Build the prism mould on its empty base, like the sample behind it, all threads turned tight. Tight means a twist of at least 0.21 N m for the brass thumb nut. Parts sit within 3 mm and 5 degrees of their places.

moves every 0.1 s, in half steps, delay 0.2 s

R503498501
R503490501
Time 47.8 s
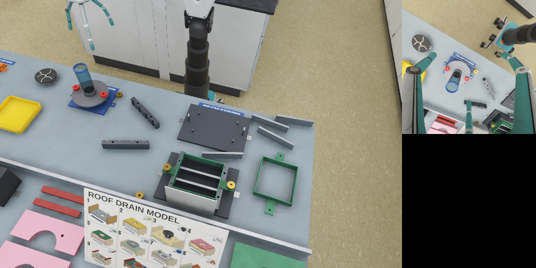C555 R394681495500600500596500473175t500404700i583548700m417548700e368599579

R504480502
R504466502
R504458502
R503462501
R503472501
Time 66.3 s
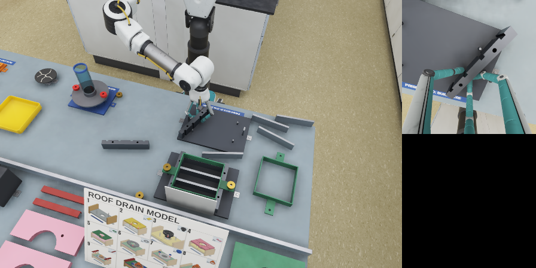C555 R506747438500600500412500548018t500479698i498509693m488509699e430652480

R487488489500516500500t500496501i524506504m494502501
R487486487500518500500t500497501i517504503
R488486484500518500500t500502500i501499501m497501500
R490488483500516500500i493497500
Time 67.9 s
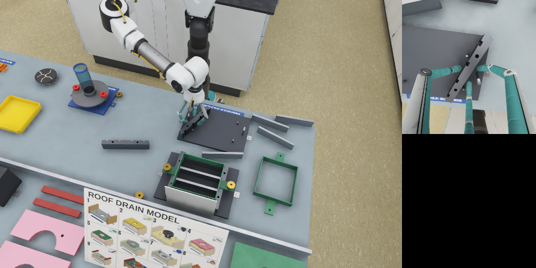C555 R501743434500600500422500563044t500472699i525515699m476514699e428650480

R503498498500502500500
R503498501
hold
Rt500503500i498498500m502498500
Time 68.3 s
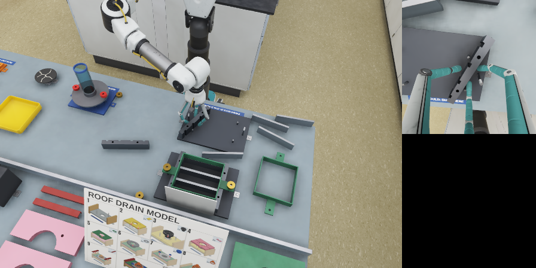C555 R502743433500600500423500564044t500472699i525515699m476514699e429650480

Rt500505500i496497500m504497500
Ri496497500
Rt500505500i496498500m504498500
Rt500501500i498499500m501499500
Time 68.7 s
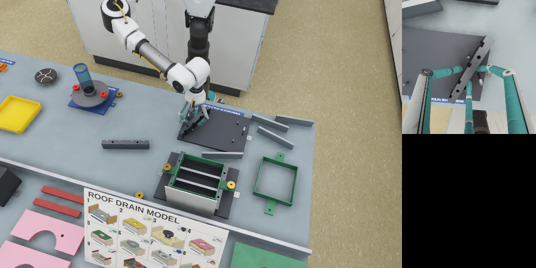C555 R502743433500600500423500564037t500475699i522513699m479512699e429651480

Rt500508498i489494497m510494497
Rt500501500i498499500m501499500
Rt500507498i492495497m508495497
Rt500514496i486490495m514490495
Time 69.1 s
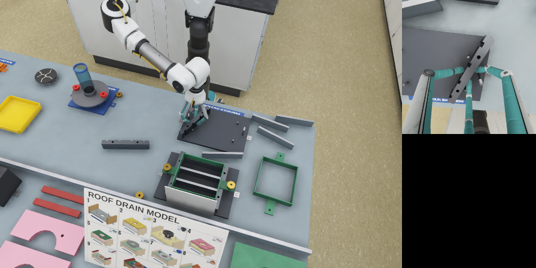C555 R502743433500600500423500564026t500480699i516510698m484510698e429651480

Rt500524491i474483488m526483488
Rt500529489i472480486m528480486
Rt500533487i479479488m522479488
Ri482478489m518478489
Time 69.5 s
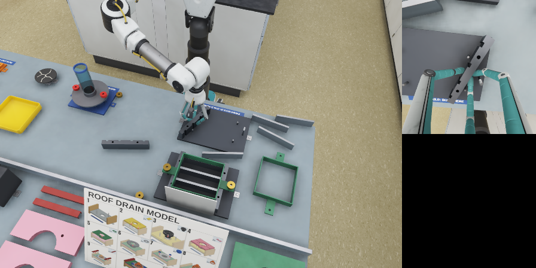C555 R502744433500600500423500564013t500481698i505509696m495509695e429651480

Rt500530488i483477489m517477489
Ri483476489m516476489
hold
R503496501t500531488i485476489m515476489
R503486501
R503476501i487475490m514475490
R503460501500496500500
R504450502500492500500i476481486m524481486
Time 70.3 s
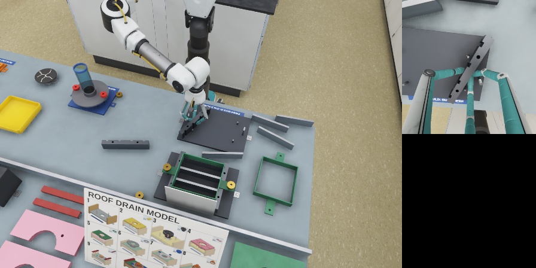C555 R502743433500600500423500564012t500481698i504507696m495507696e429650480

R504456507500480500500
R503466510500468500500
R502480511500456500500
R502486511499452498500
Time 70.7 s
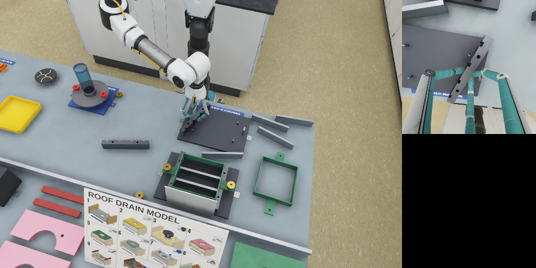C555 R502737433500600500419500558012t500481699i504508696m496508696e428647480

R502490511499458498500
R501490509498466501500
R501490506498478501500
R503492505500488500500
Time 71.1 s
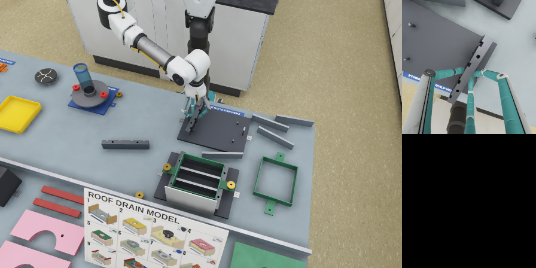C555 R502736435501600500406500534012t500481699i504508696m496508696e427647480

hold
R502492503500498500500
hold
hold
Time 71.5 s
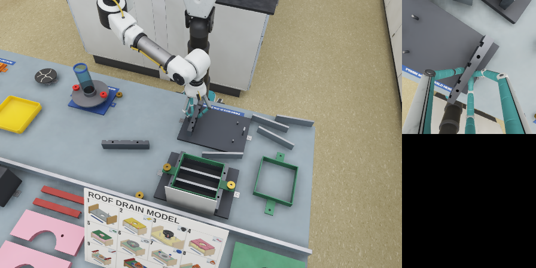C555 R502736435500600500404500527012t500481699i504508696m496508696e427646480

hold
Rt500531488i476479485m523479485
hold
hold
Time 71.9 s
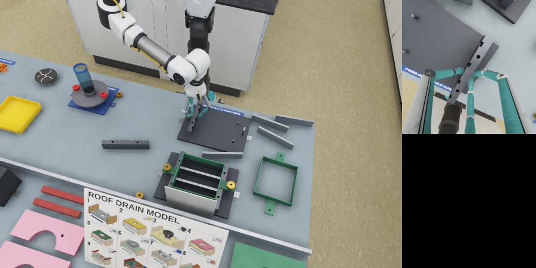C555 R502736435500600500404500526012t500481699i504508696m496508696e427646480

R505498501497500499500
R508506502496502500500
R508512502
R507512503
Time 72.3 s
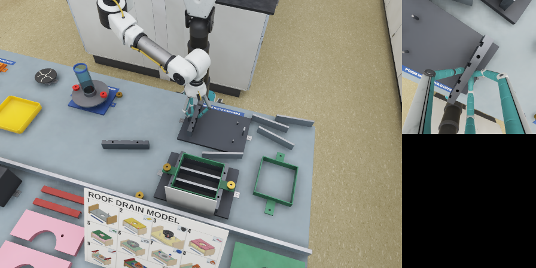C555 R502737435500600499404500527011t500481699i504508696m496508696e427646480

R503508501
R501506502
hold
hold
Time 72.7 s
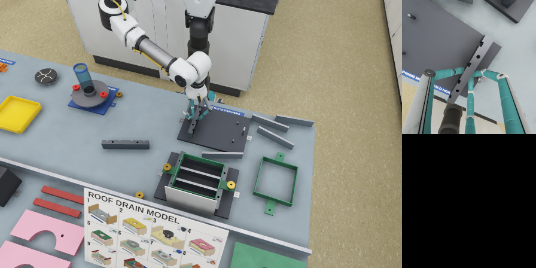C555 R502740435500600498404500527011t500481699i504508696m496508696e427648480

hold
hold
hold
hold
Ri477479485m522478485
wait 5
R502496503
R502502503
R502504503
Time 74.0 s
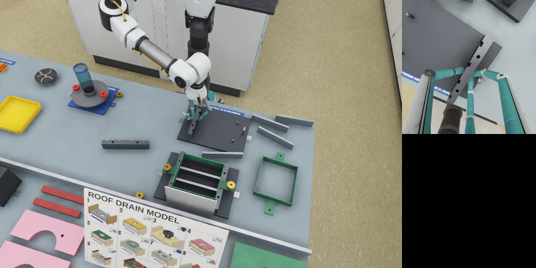C555 R502741435500600498404500527011t500481699i504508696m496508696e427649480

R501508502t500524492i482484490m517484490
Rt500508498i494494497m506494497
R502500503t500499500i501500500m499500500
Rt500499500i501501500m499501500
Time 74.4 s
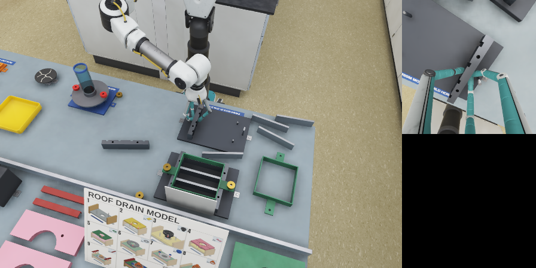C555 R502743435500600498404500527012t500481699i504508696m496508696e428650480

Rt500499500i501501500m499501500
Rt500499500i502500500m498500500
Rt500495500i508503501m492503501
R503498501t500490500i517505502m483505502
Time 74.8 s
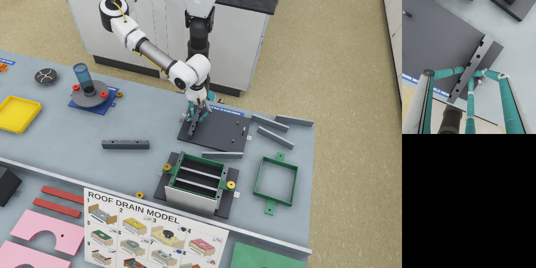C555 R502743435500600498404501527017t500478699i506510697m494510697e428650480

R503498501t500493500m485504502
Rt500498500i509502501
Rt500503500i503500501m497500501
hold
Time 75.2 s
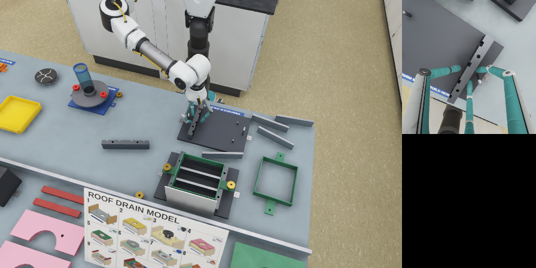C555 R503743435500600498404500527042t500470699i522514699m478514699e428650480

hold
Rm499500500
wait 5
R501488502
R501476502
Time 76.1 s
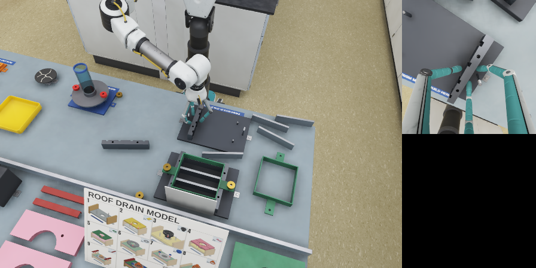C555 R502743435500600498404500527042t500473699i523514699m476514699e428650480

R503452501
R504432502
R503416501
R502416503
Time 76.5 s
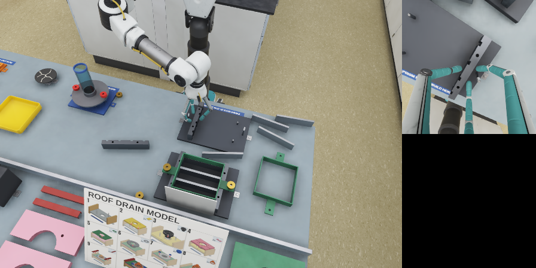C555 R502738435500600498404501527042t500473699i523514699m476514699e427648480

R504426502
R503446501
R503464501
R503478501
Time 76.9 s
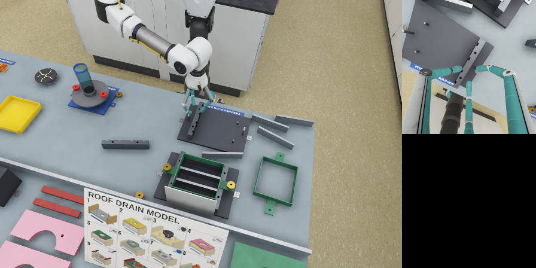C555 R502724435500600498404501527042t500473699i523514699m476514699e426641480

hold
hold
hold
hold
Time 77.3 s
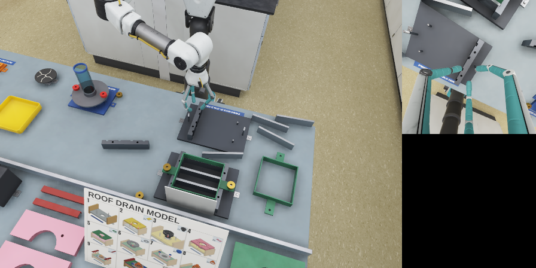C555 R503721435500600498404500527042t500473699i523514699m476514699e426638480

hold
R501500502
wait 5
Re502500499
Re499502498
R503496501
Re499514498
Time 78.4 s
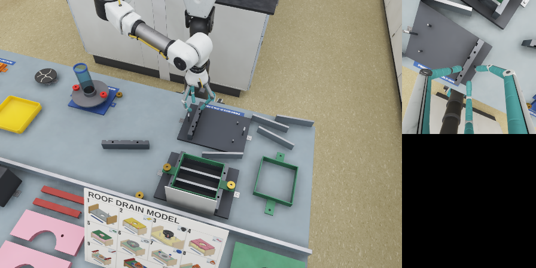C555 R502721435500600498404500527042t500473699i523514699m476514699e425638480

Re496516498
Re496524498
Re498524497
Re498522497
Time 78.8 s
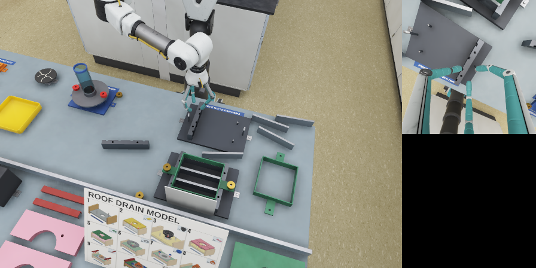C555 R502721435500600498404501527042t500473699i523514699m476514699e425640480

R504494502e498522497
Re497522495
Re497526495
Re496526493
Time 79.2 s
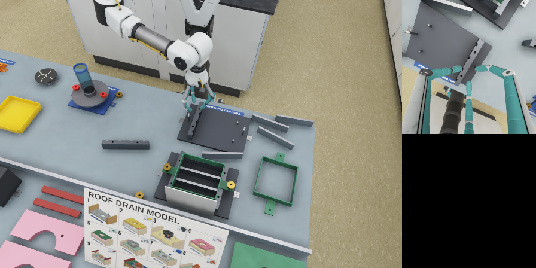C555 R503721435500600498404501527042t500473699i523514699m476514699e425643479

Re496530493
Re498530492
Re498532492
Re498528492
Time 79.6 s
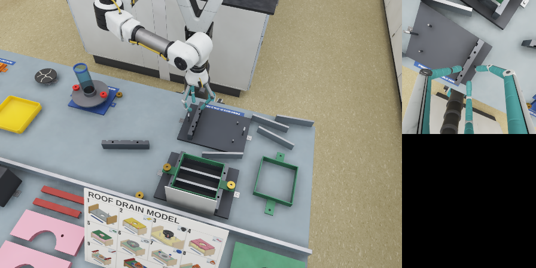C555 R502721435500600498404501527042t500473699i523514699m476514699e424648478

R503498501e498526492
Re497526490
R503500501e498528489
Re497528490
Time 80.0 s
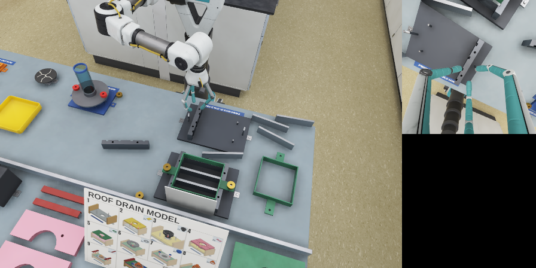C555 R502721435500600498404500527042t500473699i523514699m476514699e423653477

hold
Re499516494
R504498502
hold
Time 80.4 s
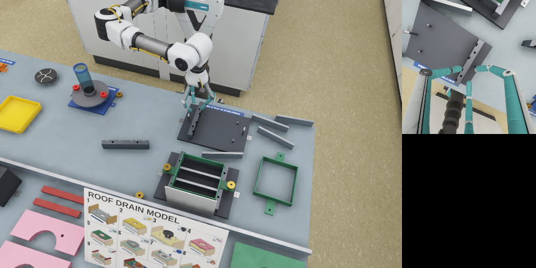C555 R502721435500600498404501527042t500473699i523514699m476514699e423657475

hold
hold
hold
hold
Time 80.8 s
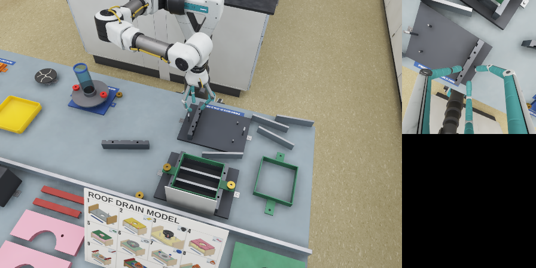C555 R503721435500600498404500527042t500473699i523514699m476514699e423658475

hold
hold
R495500499500494500500t500497500i503501500m498501500
R484500493500486500500
R465500484501472502500m498501500
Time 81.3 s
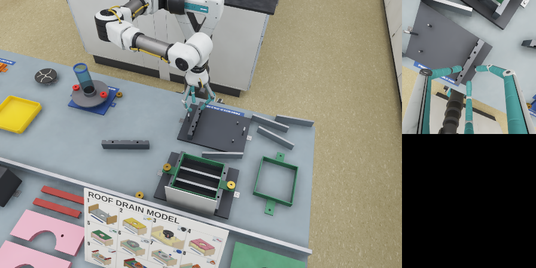C555 R503721435500600498404500527042t500473699i523514699m476514699e423658475

R449498474501460502500i501501500
R430498465501446502500
R419498458500436500500
R410500456500432500500
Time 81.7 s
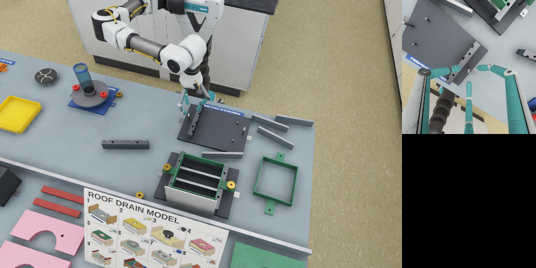C555 R494721431500600499400500505048t500470699i526515700m474515699e418659477

R409498454501430502500
R409498457499428503500
R410498456499428503500
R410498456499428503500
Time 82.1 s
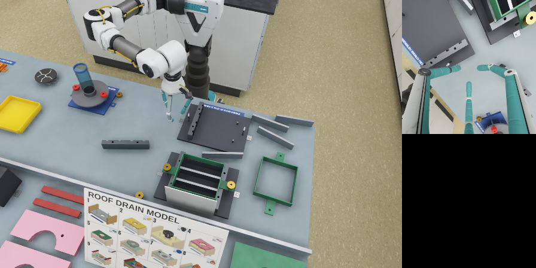C555 R479721424500600499405500468048t500470699i526515700m474515699e412661479

R409498454501428502500
R409498454501428502500
R409498454501428502500
R409498454501428502500
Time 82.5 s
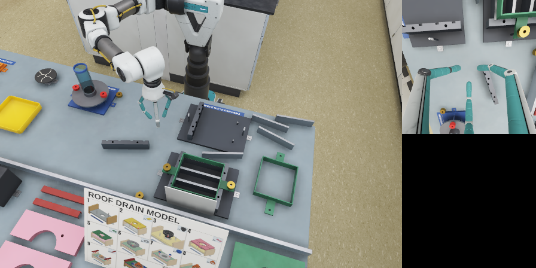C555 R463721415500600499428500431048t500470699i526515700m474515699e406662482

R410500456500428500500
R410506456500428500500
R414516458498432501500
R426532463499442503500
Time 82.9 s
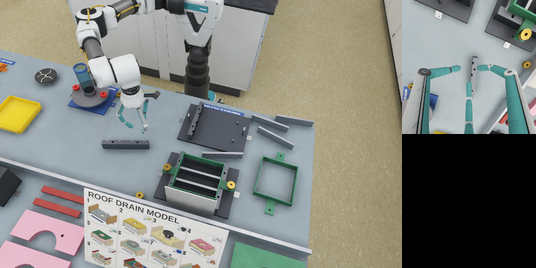C555 R446721407500600500464500407048t500470699i526515700m474515699e403663484

R443548471499454503500
R465554484501468502500
R481552493500482500500
R493536497
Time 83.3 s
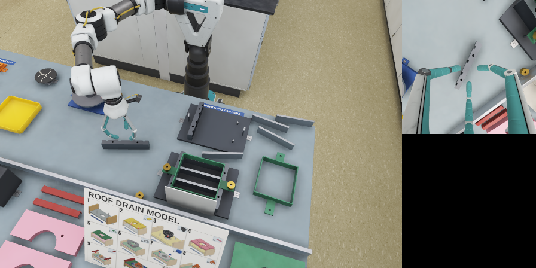C555 R433728401500600500498500400048t500470699i526515700m474515699e402665484

R500522500498498501500
hold
R504502502
hold
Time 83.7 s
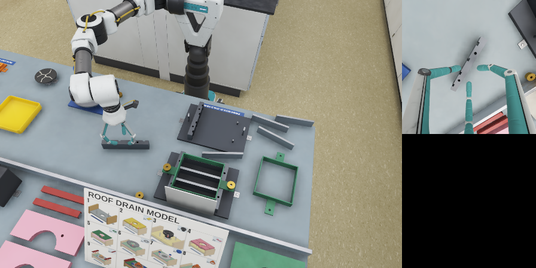C555 R431735400500600500503500400048t500470699i526515700m474515699e402669484

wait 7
R502496503
hold
hold
R503496501
hold
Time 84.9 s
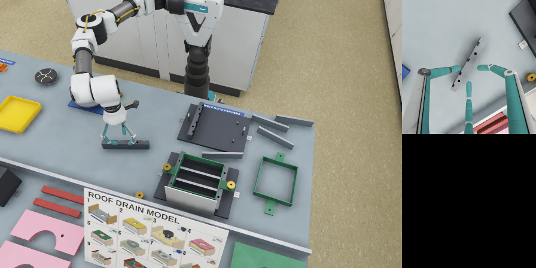C555 R431735400500600500503500400048t500470699i526515700m474515699e401669484

R503498501
R504506502
R502518503
R503534505
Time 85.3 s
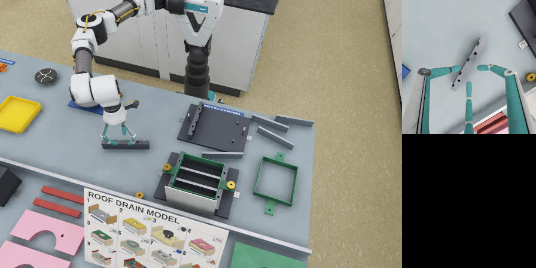C555 R432735400500600500503500400048t500470699i526515700m474515699e401669484

R501546506
R501546506
R501540506
R503524505
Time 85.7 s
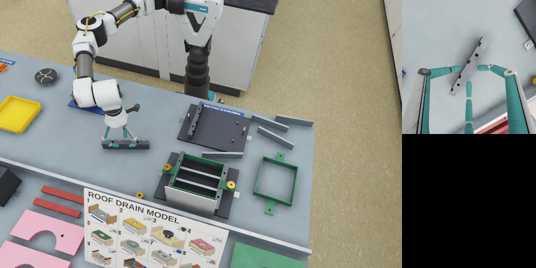C555 R431742400500600500503500400048t500470699i526515700m474515699e400673484

R503514505
hold
hold
hold
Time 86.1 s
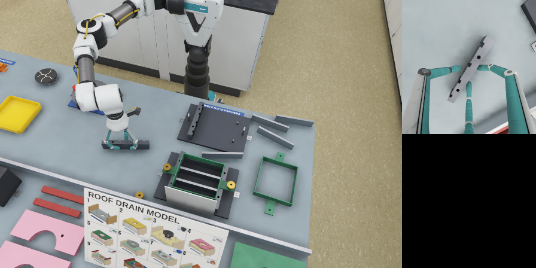C555 R432746401500600500503500400048t500470699i526515700m474515699e400675485

Rt500505500i496497500m504497500
Rt500510500m508495500
Rt500504500i496497500m504498500
Rt500504500i495498500m504498500
Rt500502500i495498500m503499500
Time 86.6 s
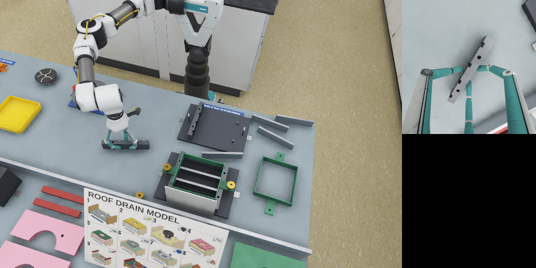C555 R431746401500600500503500400036t500477699i523513700m479512699e400675485

Rt500508498i491495497m509495497
Rt500517494i480488492m521487492
Rt500523491i472483487m529482487
Rt500528489i472480486m529480486
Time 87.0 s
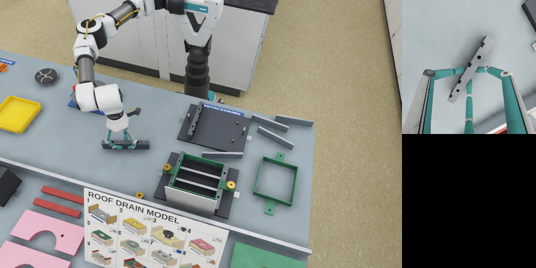C555 R431746401500600500503500400025t500481699i516511698m484511698e400675485

Rt500528488i483481490m518480489
Rt500531488i483478490m518477489
Ri484477490m517476489
Rt500529489m516476489
Ri485476490m516475489
hold
Ri487476490m514475489
R504490502500502500500
R504478502t500531488i488476491m513475490
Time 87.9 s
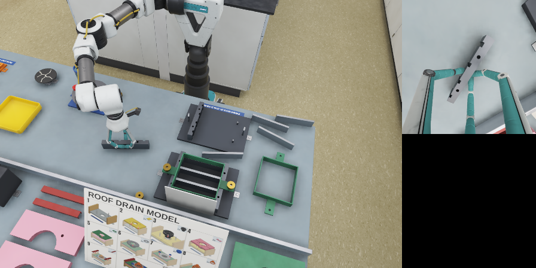C555 R431746401500600500503500400012t500481698i505508696m496508696e400675485

R507450503500504500500
R512416504498510501500i489476491m511475490
R525394506498526501500
R541392510500544500500i490476491m510475490
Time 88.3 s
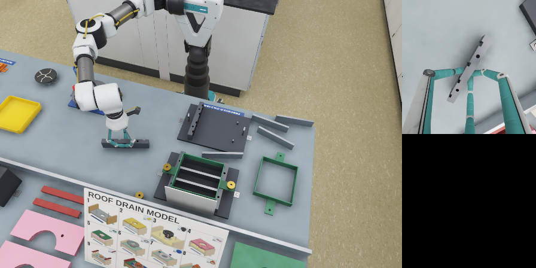C555 R432743401500600500501500400012t500480699i505507696m496507696e400674485

R557416512500562500500
R566446512500572500500t500533487i492476491m508474491
R568474515500578500500
R569486514500582500500i493476492m507474491
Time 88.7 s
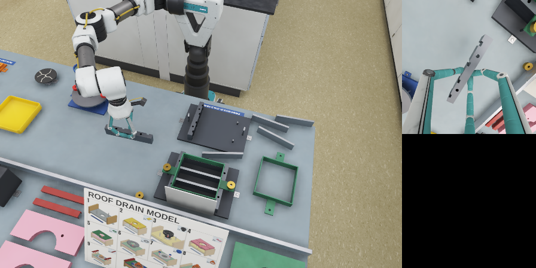C555 R438727402499600500473500404011t500480699i505506696m495507696e402666484

R569490514500582500500
R569490514500582500500
R570492516499582498500
R569492517499582498500
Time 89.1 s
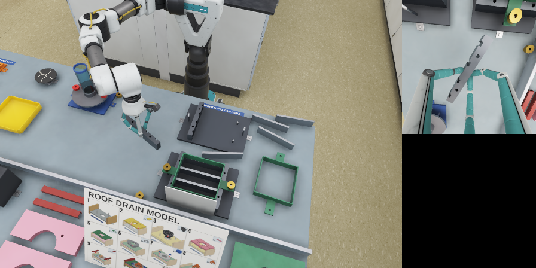C555 R450726404499600500431499428011t500479699i505506696m495506696e406665481

R569492517499582498500
R569490514500582500500
R569490514500584500500
R569490514500584500500
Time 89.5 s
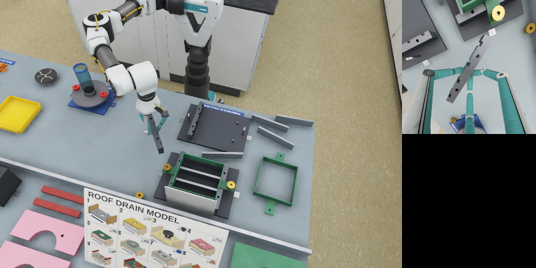C555 R462726407500600500405500470011t500479699i506506696m495506696e410665479

R568490515499584498500t500535486i494476492m506475492e533494485
R569490514499582498500e534492486
R569492514499582498500
R569492514500582500500
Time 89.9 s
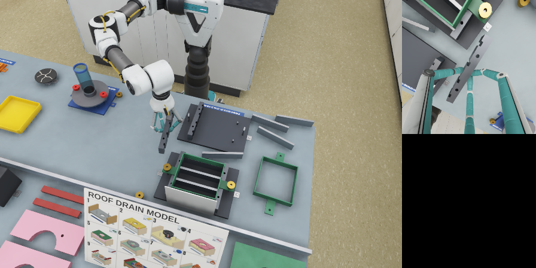C555 R475726409500600500404500527011t500479699i506506696m495506697e418664476

R568490515500582500500t500532488i476484486m525483485
R568490515500582500500
R569490517499582498500
R569490514499582498500i478480486m523479485
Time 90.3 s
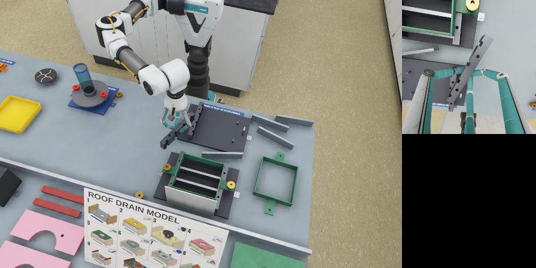C555 R487726411500600500429499570012t500481699i504508696m496508696e425663473

R569490514500582500500
R569492514500582500500
R569492514498582501500
R568492515498582501500
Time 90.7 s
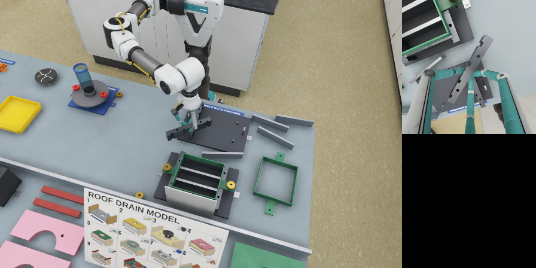C555 R498726413500600501465500594012t500481699i504508696m496508696e430663472

R568490515498582501500
R568492515500584500500
R569492514500584500500
R569492514500582500500
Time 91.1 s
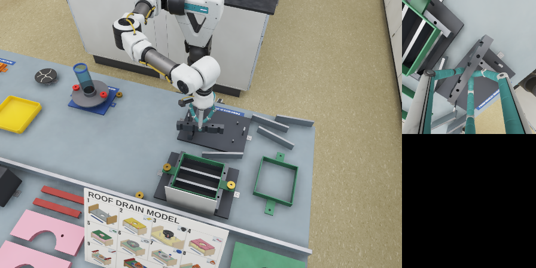C555 R510726415500600500515500599012t500481699i504508696m496508696e439662470

R569490514498582501500i478479486m522478485
R568490515498582501500
R568490515497582499500
R568492515497582499500
